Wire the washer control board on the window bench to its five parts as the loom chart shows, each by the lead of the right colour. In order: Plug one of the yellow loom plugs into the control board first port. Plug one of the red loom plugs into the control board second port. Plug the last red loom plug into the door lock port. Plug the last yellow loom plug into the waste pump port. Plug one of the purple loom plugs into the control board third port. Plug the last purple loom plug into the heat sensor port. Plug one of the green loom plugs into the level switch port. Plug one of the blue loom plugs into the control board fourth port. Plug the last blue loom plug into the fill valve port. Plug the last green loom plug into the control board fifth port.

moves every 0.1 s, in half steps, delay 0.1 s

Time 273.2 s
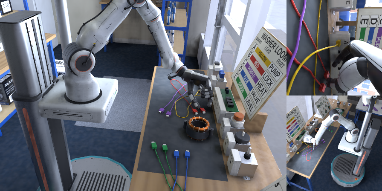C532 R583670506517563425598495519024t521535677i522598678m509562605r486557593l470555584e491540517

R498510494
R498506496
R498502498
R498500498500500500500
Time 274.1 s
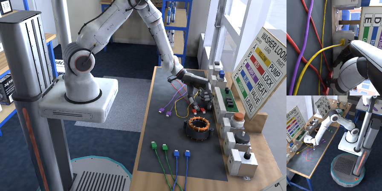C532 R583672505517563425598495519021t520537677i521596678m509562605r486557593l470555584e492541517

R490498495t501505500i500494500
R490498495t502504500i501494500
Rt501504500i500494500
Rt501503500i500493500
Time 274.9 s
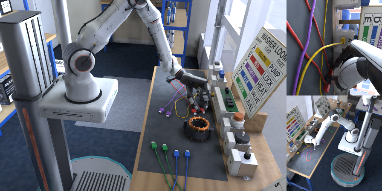C532 R581672505518563425598495519006t520545677i522583679m509562605r486557593l470555584e491540517

Rt502514496i502486494m500500496r500500497l500501497
Rt503522492i504478490r500500496l501501496
Rt503517495i503484494m500500495r500500496
Rt502510497i501491497m500500495r500500496l501501496
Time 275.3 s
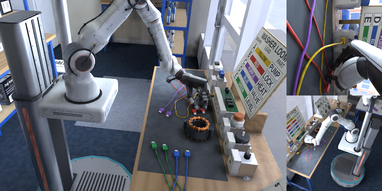C532 R581672505518563425598495519005t520546676i523581678m509563600r486557589l470556580e491540517

R498490502r500500496
R496476508m500500496r500501496l501501497
R495464514500492500500m500500496r500501496l500501497
R493458516500478500500
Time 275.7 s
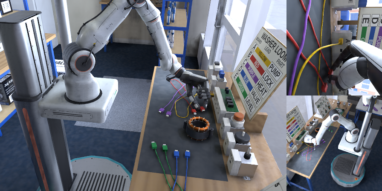C532 R581668506519563425598495521005t521546676i523582678m509563596r486558585l470558576e489538516

R489458511500466500500t502512497i502489497m500500496r499501496l500501497
R490460507502462500500t502514496i502487496m500500496l500501497
R492466506502464500500t502516495i503484494m500500496r499501497
R492468504502464500500t502519494i503482493m500501497r500502498
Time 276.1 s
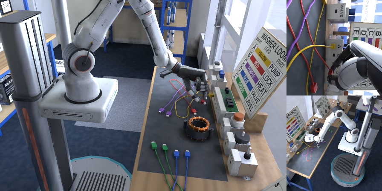C532 R580660510539563432589495546005t521546676i523582678m510563591r486559581l469559573e481528509

R492470502502464500500t502521494i503480493
R494470500502464500500t503523493i504478492r500502499
R496472500502462500500
R496472500502462500500i504477491
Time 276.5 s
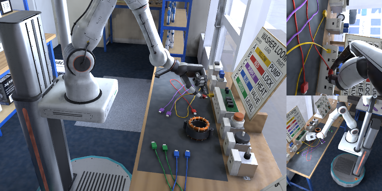C532 R580653511556563446572495569005t521547676i524582678m510564589r486561580l469559572e474522500

R496474500502464500500
R498472500502464500500
R502476502504464502500
R506480506504464502500
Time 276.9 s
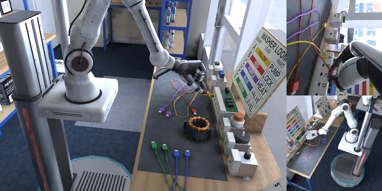C532 R581648513569563463551495586005t521547676i524582678m510564589r486561580l469559572e469518493

R509490511502464500500
R511506511502464500500
R514522509502464502500
R516534501502464502500
